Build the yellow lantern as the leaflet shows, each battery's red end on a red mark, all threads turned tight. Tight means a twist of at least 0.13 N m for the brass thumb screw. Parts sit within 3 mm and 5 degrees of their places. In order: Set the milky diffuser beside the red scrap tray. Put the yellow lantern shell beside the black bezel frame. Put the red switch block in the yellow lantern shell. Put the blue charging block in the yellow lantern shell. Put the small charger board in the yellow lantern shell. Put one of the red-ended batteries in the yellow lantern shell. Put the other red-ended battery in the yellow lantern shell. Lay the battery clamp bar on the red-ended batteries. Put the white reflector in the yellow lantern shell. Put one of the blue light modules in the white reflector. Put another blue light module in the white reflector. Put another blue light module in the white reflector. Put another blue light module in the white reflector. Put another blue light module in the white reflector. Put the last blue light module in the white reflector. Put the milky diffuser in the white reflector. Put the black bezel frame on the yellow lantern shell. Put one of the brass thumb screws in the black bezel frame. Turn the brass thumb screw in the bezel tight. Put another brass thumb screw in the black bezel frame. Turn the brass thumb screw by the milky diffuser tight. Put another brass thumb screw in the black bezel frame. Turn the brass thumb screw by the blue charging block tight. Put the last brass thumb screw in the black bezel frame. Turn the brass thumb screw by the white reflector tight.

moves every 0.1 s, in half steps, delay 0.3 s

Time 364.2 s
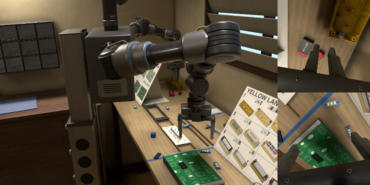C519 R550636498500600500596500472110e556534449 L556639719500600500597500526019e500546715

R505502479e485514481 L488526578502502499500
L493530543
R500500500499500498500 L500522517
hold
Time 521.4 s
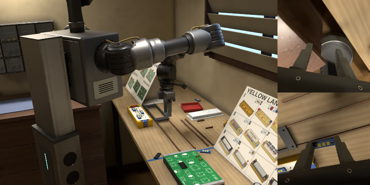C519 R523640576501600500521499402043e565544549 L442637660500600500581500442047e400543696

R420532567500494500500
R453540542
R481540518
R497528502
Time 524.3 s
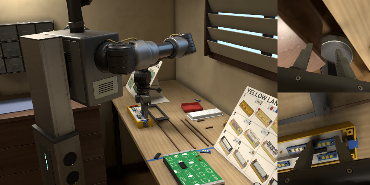C519 R500652597500600500527500404043e548556573 L442637660500600500581500442047e400543696

hold
R499500498500500500510
R499500498501500502504
hold
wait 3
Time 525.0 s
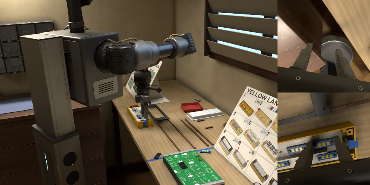C519 R500652597500600500527500404051e548556573 L442637660500600500581500442047e400543696

hold
R502474499
R505448494500498500500
R527432476500490500503
R550440453499480498505
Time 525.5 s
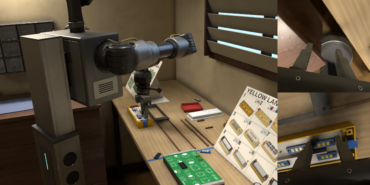C519 R500652597500600500527500404047e548556573 L442637660500600500581500442047e400543696

R578462430500472500500
R593484417500466500508
R602498408500462500500e574486379
R599500408500460500503e568490369
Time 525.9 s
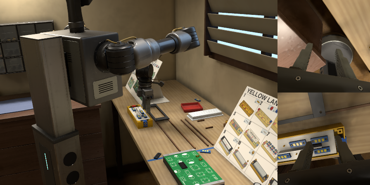C519 R505641592500600500534500406052e556546564 L441637661500600500581500442047e400543696

R595498406499460498500e560494362
R592500401499462498500e552500353
R588498398499462498500e541498348
R585500394500460500500e526500344
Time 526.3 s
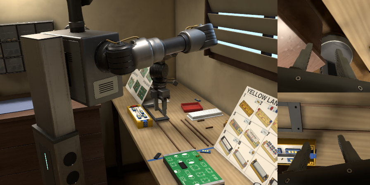C519 R524640575500600501556501417058e569545539 L442637660500600500581500442047e400543696

R577500389500460500500
R572500385500460500503
R565500383499462498500
R563500379499460498500
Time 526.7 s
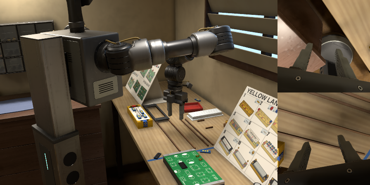C519 R540640556500600501575500434058e575545509 L442637660500600500581500442047e400543696

R560502379499462498500
R558508383500462500500e450514350
R549524398500468500500
R539540420499474498500
